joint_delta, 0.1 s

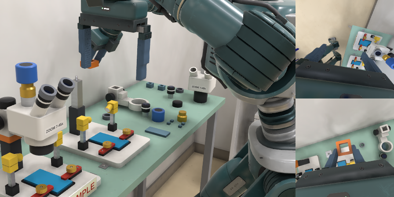R joints 99 29 -92 107 -113 97 100, 510 -116 225, 48 -22 -85, -41 -91 0, 43. L joints 151 76 -118 113 -64 112 -71, 329 366 351, 1 0 -100, 94 -35 1, 110. Torso joints 360. Base. Camera 175 1018 541, 12 -93 -35, -99 -15 4

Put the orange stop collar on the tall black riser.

R502421509426501494478490 L500500500500501500500500
